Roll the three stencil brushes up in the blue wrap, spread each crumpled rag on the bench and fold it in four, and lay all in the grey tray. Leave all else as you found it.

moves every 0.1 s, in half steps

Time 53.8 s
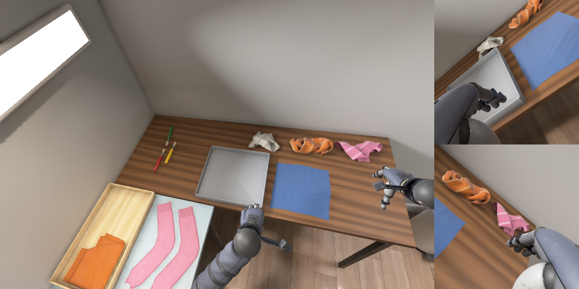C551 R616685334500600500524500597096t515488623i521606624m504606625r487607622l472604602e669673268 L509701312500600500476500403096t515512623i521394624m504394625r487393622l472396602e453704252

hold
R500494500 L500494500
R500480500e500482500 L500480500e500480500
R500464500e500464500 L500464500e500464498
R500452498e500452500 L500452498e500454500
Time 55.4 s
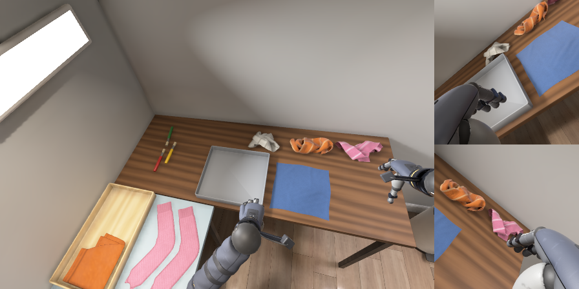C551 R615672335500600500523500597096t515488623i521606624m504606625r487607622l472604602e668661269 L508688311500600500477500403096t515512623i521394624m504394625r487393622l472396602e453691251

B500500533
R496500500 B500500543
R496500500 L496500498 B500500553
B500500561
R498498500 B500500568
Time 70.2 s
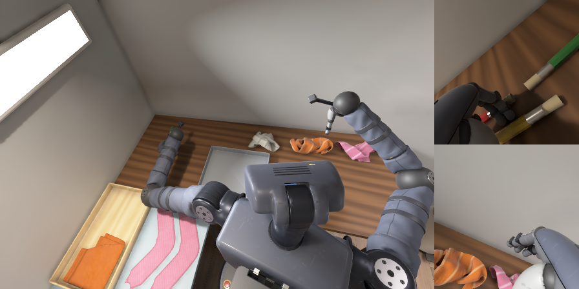C551 R593672406500600500546500589096t515488623i521606624m504606625r487607622l472604602e629660329 L398737430500600500597500476034t515478624i524429626m506429625r490460566l478461560e406694345

L500504500
L500506500
L500508500
L500500500
hold
hold
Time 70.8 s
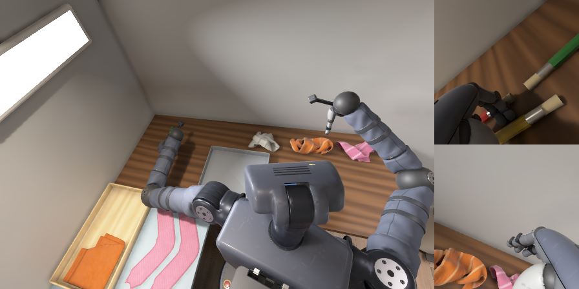C551 R594672406500600500546500589096t515488623i521606624m504606625r487607622l472604602e629661329 L398737430500600500597500476034t515478624i524429626m506429625r490460566l478461560e406694345

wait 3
Lt500497500i500503500m500503500
L500498500t500494500i500505500m500505500
Li500506500m500505500
Lt500495500i500506500m500505500
Lt500496500i500506500m500505500
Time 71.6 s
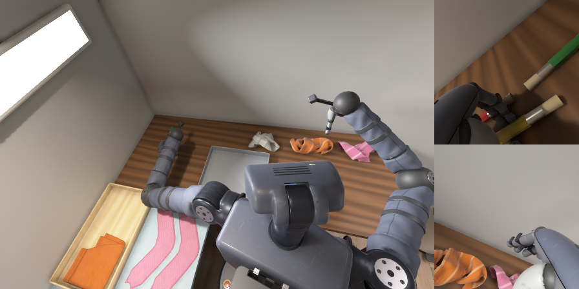C551 R593672406500600500546500589096t515488623i521606624m504606625r487607622l472604602e629661329 L398737430500600500597500476024t515473624i524434626m506433625r490460566l478461560e406694345

Lt500496500i500506500m500505500
Lt500496500i500506500m500505500
Lt500495500i500506500m500505500
L502498500t500500499i500501500m500505500
L504490500t500496499i499504499m500502499
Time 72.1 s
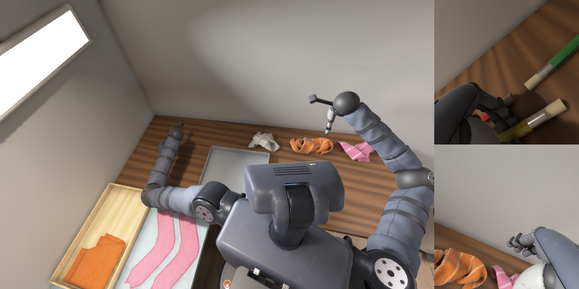C551 R593672406500600500546500589096t515488623i521606624m504606625r487607622l472604602e629660329 L398736430500600500597500476014t515470625i524441626m506441626r490460566l478461560e406694345

L504482498t501489497i499506498m500504498r500500498l501500498
L506468498t502482495i499509497m499506497r500500497
L508460498t502481493i498509496m499507496l501500497
L510454498t502481494i498510496m499508496r500500497
L510456496r500500497l501500497
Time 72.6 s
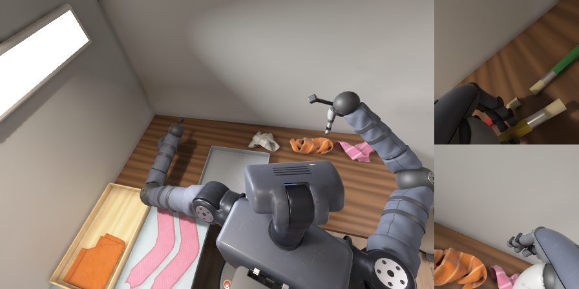C551 R593672406500600500546500589096t515488623i521606624m504606625r487607622l472604602e629660329 L400728430500600500597500476011t515468624i524442626m506441625r490460563l479461557e405692346

L508464498r500500497
L506476498r500500497l500500498
L504488498r500500497l500500498
L502496500
Lr500499498l500499498
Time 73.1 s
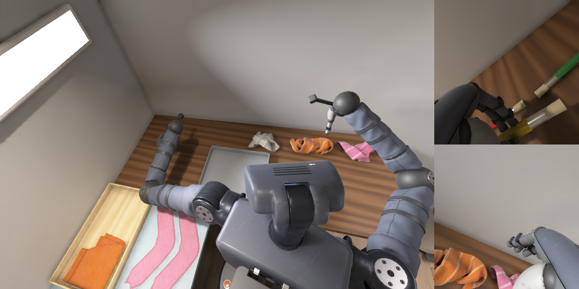C551 R593672406500600500546500589096t515488623i521606624m504606625r487607622l472604602e629660329 L402722430500600500597500476011t515468624i524442626m506441625r490460558l479461553e405690347

hold
L502498498
L514490491500504500500r499499499l500499499
L533480481500508500500e496498492
L553470472500512500500e496498492
L569460465500516500500i498511496r500498499l500499499e496500492
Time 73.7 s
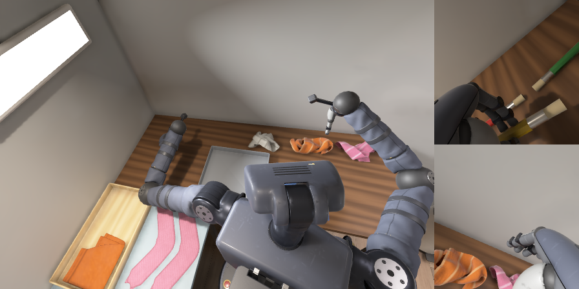C551 R593672406500600500546500589096t515488623i521606624m504606625r487607622l472604602e629660329 L408719426500600500596500471011t515468624i524442626m506441625r490459557l478459551e404690345

L576460461498520500500e492490494
L578464459498520500500e484466497
L578472461500520498500e478446499
L580480461500520498500e478440503
L582490461498522498500e488452510
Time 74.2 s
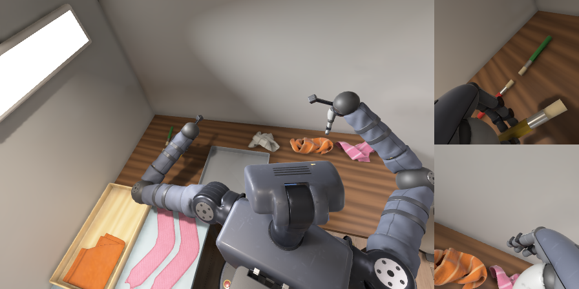C551 R593672406500600500546500589096t515488623i521606624m504606625r487607622l472604602e629661329 L429710416500600501589501454011t515468624i524442626m506441625r490457556l478458550e400681344

L584496461498526500500e494468512
L584500461498528500500e497476516
L584500461498530498500e503478522
L584500461498530498500e505470530
L584500461500530500500e508454540
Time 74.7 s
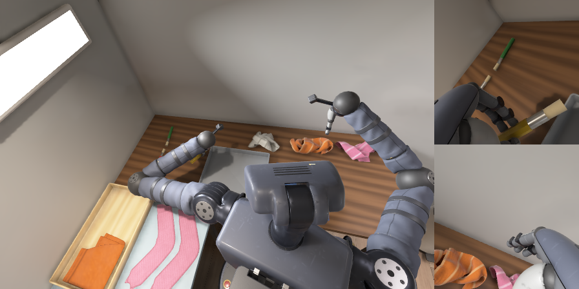C551 R593672406500600500546500589096t515488623i521606624m504606625r487607622l472604602e629661329 L451710406500600500574500433011t515468624i524442626m506441625r490457556l478458550e400673350

L585498463500530500500e514430553
L567498472498522498500
L533500487498510498500
L508500498
hold
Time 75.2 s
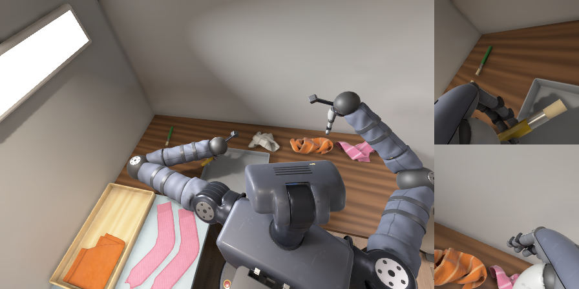C551 R594672406500600500546500589096t515488623i521606624m504606625r487607622l472604602e629660329 L464710400500600500563500422011t515468624i524442626m506441625r490457556l478458550e403661359

hold
hold
hold
Le500512498
hold
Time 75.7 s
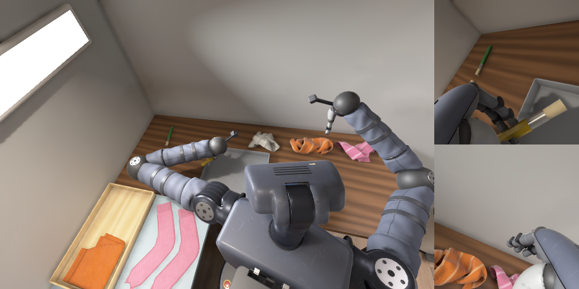C551 R594672406500600500546500589096t515488623i521606624m504606625r487607622l472604602e629660329 L464710400500600499563500423011t515468624i524442626m506441625r490457556l478458550e402662359

Le500520498
Le502528498
Le504536498
L502500500e502536498
L512502504500506500500e508498510
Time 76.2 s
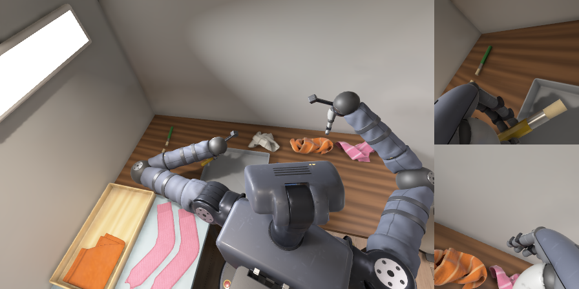C551 R594672406500600500546500589096t515488623i521606624m504606625r487607622l472604602e629661329 L464710400500600499563499423011t515468624i524442626m506441625r490457556l478458550e403669358

L522502509500510500500e505480518
L532502513500514500500e517518523
L549504518500520500500e535570531
L567506521500528500500e551586540
L575504517500532498500
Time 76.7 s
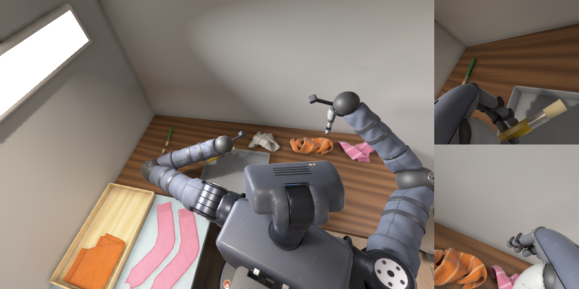C551 R593672406500600500546500589096t515488623i521606624m504606625r487607622l472604602e629660329 L475711404500600499550499413011t515468624i524442626m506441625r490457556l478458550e410678366

L578504511502532498500
L578504501502532500500e555546536
L578504493500532500500e553532536
L577504485500528498500e551514538
L579506477500526498500e550500542
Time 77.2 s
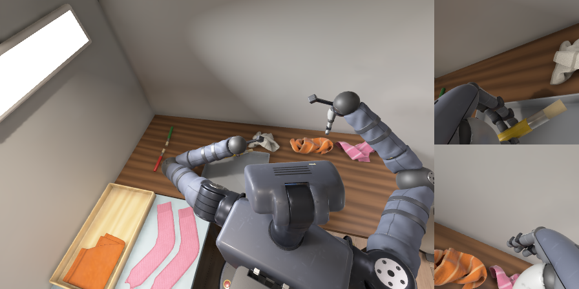C551 R593672406500600500546500589096t515488623i521606624m504606625r487607622l472604602e629660329 L496712404500600499523499403011t515468624i524442626m506441625r490457556l478458550e425690376

L581504469500524500500e556486550
L583504463500522500500e562480552
L584504459500522498500e568478551
L584504455500522498500e574480547
L582504453498524500500e581482541
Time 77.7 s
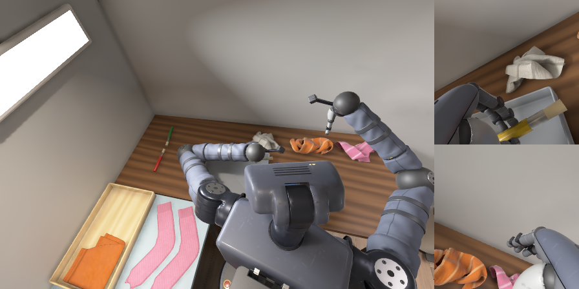C551 R594672406500600500546500589096t515488623i521606624m504606625r487607622l472604602e629661329 L518714395500600500502500400011t515468624i524442626m506441625r490457556l478458550e443685389

L582504451498524500500e585486535
L580506451500522498500e587490527
L578508451500518498500e587484525
L574510451498514500500e591470523
L572514449498510500500e593458522
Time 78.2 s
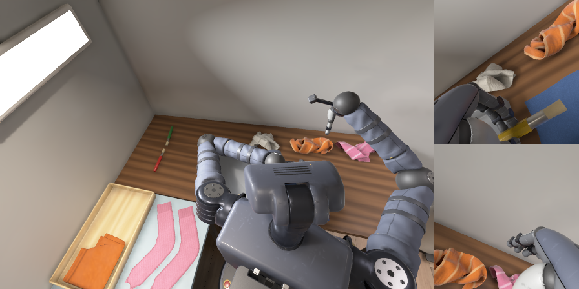C551 R593672406500600500546500589096t515488623i521606624m504606625r487607622l472604602e629661329 L539716382500600500484500401011t515468624i524442626m506441625r490457556l478458550e466680397

L568518445500508500500e600454514
L566520442500508500500e602452506
L564524440500508500500e604448498
L562524440500506498500e600452490
L550520452500506498500e581462485
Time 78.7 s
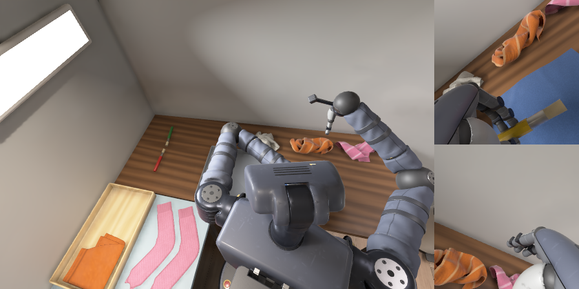C551 R594672406500600500546500589096t515488623i521606624m504606625r487607622l472604602e629660329 L557722367500600500477500403011t515468624i524442626m506441625r490457556l478458550e494668398

L533514465e557474486
L515508483498502500500e526486493
Le506496498
Li497512496m500508497
hold
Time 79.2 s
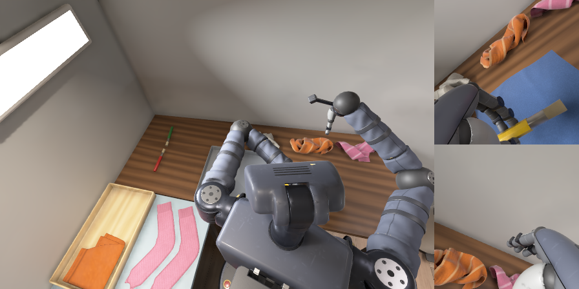C551 R593672406500600500546500589096t515488623i521606624m504606625r487607622l472604602e629661329 L561724362500600499475500403011t515468624i524442626m506441625r490457556l478458550e501664397

hold
L500500498
L502512498
L502524500500498500500
L504530500500496500500
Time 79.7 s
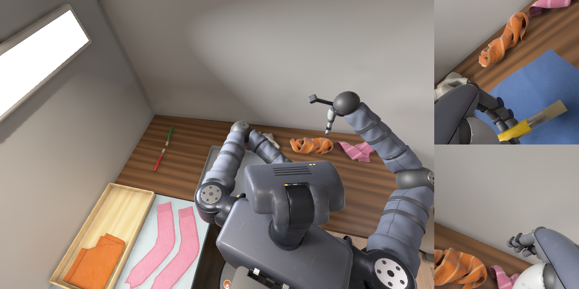C551 R594672406500600500546500589096t515488623i521606624m504606625r487607622l472604602e629661329 L562726362500600499476499403011t515468624i523442626m506441625r490457556l478458550e502666396

L504530498
L504530498500498500500
L502528498500496500500
L502518500
Le504498498
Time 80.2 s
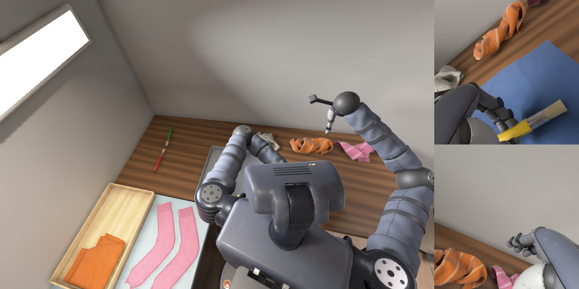C551 R594672406500600500546500589096t515488623i521606624m504606625r487607622l472604602e629661329 L563733362500600499479499402011t515468624i523442626m506441625r490457556l478458550e503671395

hold
hold
hold
L500502500
L500504500
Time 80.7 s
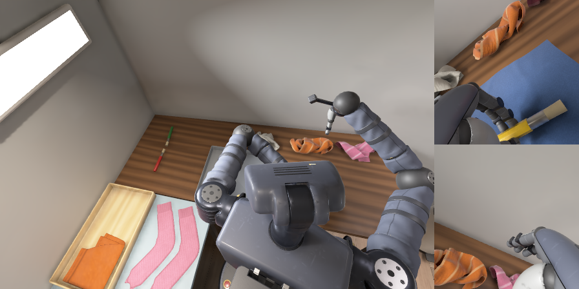C551 R594672406500600500546500589096t515488623i521606624m504606625r487607622l472604602e629660329 L563734362500600499479500402011t515468624i523442626m506441625r490457556l478458550e503670395

L498506500
L498506500
L500506500
L500506500
L500506500
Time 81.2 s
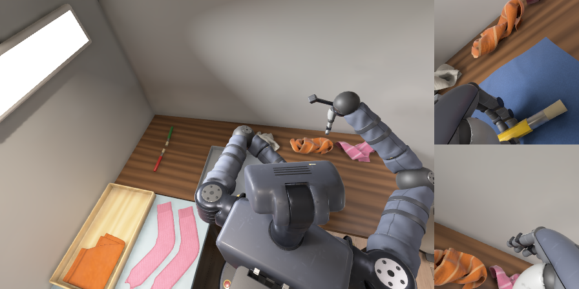C551 R594672406500600500546500589096t515488623i521606624m504606625r487607622l472604602e629660329 L562735362500600499479499402011t515468624i523442626m506441625r490457556l478458550e503671395

L500506500
L500506500
L500506500
L500506500
L500506500
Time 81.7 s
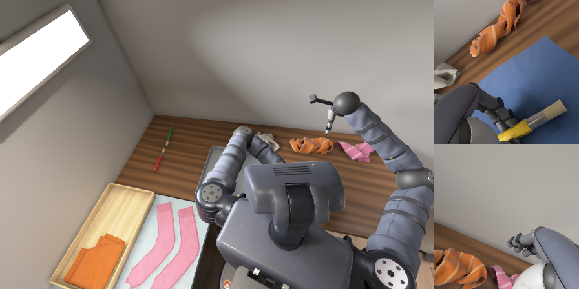C551 R593672406500600500546500589096t515488623i521606624m504606625r487607622l472604602e629660329 L563737362500600500479500402011t515468624i523443626m506442625r490457556l478458550e503672395

L500500500i498510496m500508496
hold
hold
hold
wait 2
Lt501485496i499508498m499506498
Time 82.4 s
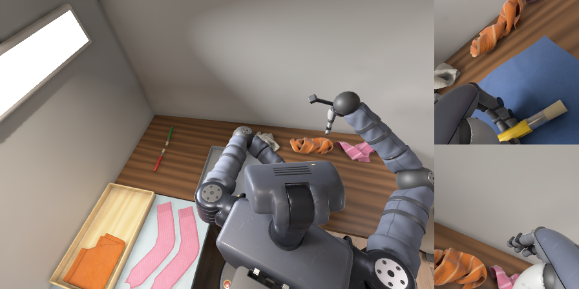C551 R594672406500600500546500589096t515488623i521606624m504606625r487607622l472604602e629660329 L563736362500600499479500402011t515468624i523443626m507442625r490457556l478458550e503672395

Lt500495499i500503499m500502499
Lt500501500i500499500m500499500
Lt500502500i499497500m500498500
Lt500503500i500496500m500497500
Lt500503500i500496500m500496500
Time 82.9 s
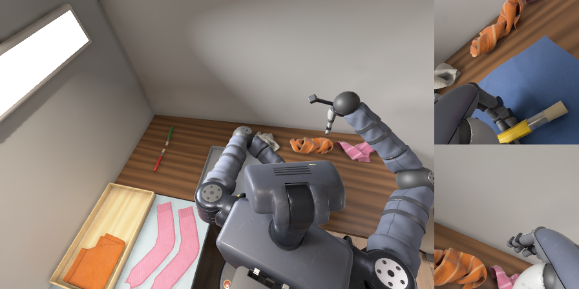C551 R594672406500600500546500589096t515488623i521606624m504606625r487607622l472604602e629660329 L563737362500600499479499402016t514471625i523440626m507439625r490457556l478458550e503672395

Lt501508500i500487500m500490500r500502504l500502504
Lt501505500i500486500r500501504l500501503
Li500487499r500502507l501502505
Ll501501502
Li500501500r500500503l500500502
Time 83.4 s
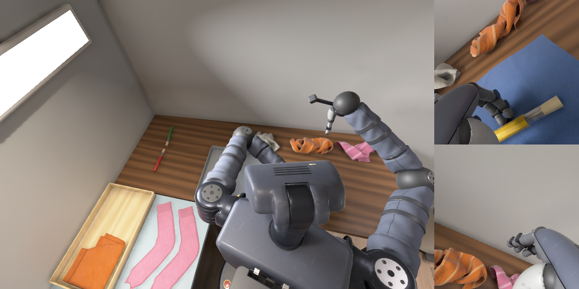C551 R594672406500600500546500589096t515488623i521606624m504606625r487607622l472604602e629660329 L563737362500600499479500402035t515477625i523425625m507430625r490460563l478460555e503672395

Li500504501r500500502l500500502
Lr500500502
Li500503500
Lr500500502l500500502
hold
hold
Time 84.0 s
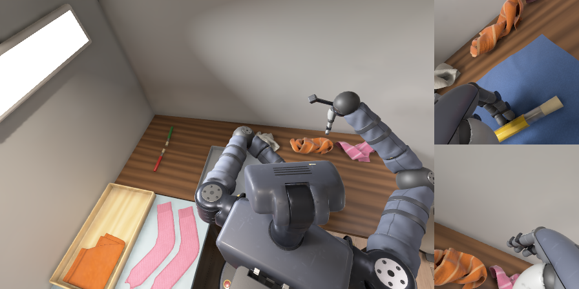C551 R594672406500600500546500589096t515488623i521606624m504606625r487607622l472604602e629660329 L563737362500600499479500402033t515477625i523429626m507429625r490459566l478460559e503672395

L500488500l501500501
L498472500
L498458502
L496452504
L492454506e492466508
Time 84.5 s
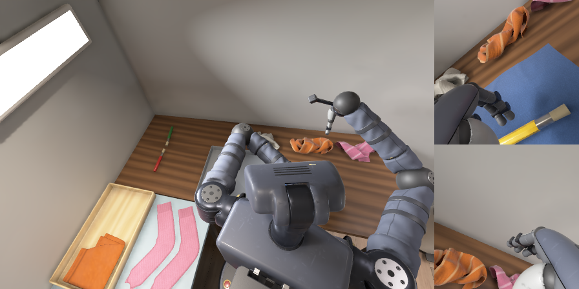C551 R594672406500600500546500589096t515488623i521606624m504606625r487607622l472604602e629660329 L562727362500600499479500402033t515477625i523429626m507429625r490459566l479461559e502668396

L488460512500498500500e490452510
L475466525500496500500e475434513
Re500502500 L458468542500492500500e453426516
L440470556500492500500e425440517
L428472565500492502500e399462518
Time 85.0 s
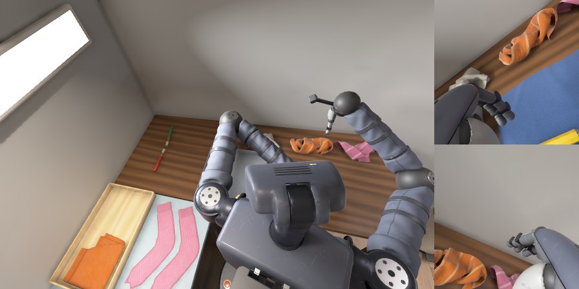C551 R594672406500600500546500589096t515488623i521606624m504606625r487607622l472604602e629661329 L551719372500600500484500401033t515477625i523429626m507429625r490459566l479461559e492652400

L421476571500492502500e379476515
L417480573500492500500i500499500e374480503
L418488565502490500500e380486496
L420492555502488500500t500501500i500498500m500498500e390492488
L422494549500484500500
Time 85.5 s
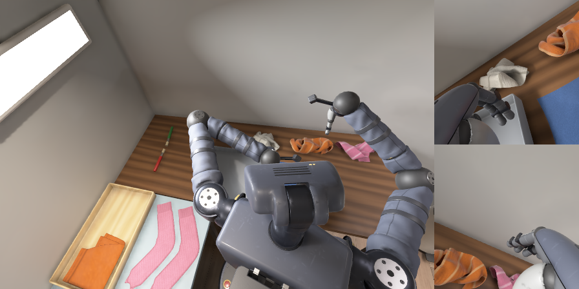C551 R593672406500600500546500589096t515488623i521606624m504606625r487607622l472604602e628661329 L530715389500600500493500400034t515478625i523428626m507428625r490459566l479461559e460648400

L424494547500478500500t500502500i500498500m500498500
L422496545500476502500
L420498545500478502500t500503500i500498500m500498500e417502467
L418498543500478500500e413500461
L416496541502478500500t500503500i500498500m500498500
